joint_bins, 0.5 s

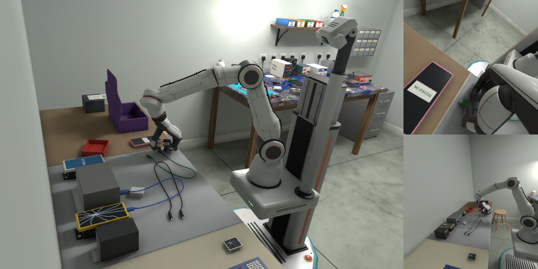R joints 20 18 97 -45 102 125, 504 -227 3, 25 -2 -97, -96 -15 -24, 5, tips 24 48 155, 25 87 157, 9 61 105, -14 57 94, -30 56 84. Torso joints 292. Base. Camera 868 1002 727, -38 -82 -44, -92 38 8

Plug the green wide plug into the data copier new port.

119 158 96 90 180 108 12 129 127 128 128 128 128 128 128 128 128 128 128 128 128 128 128 128 128 128
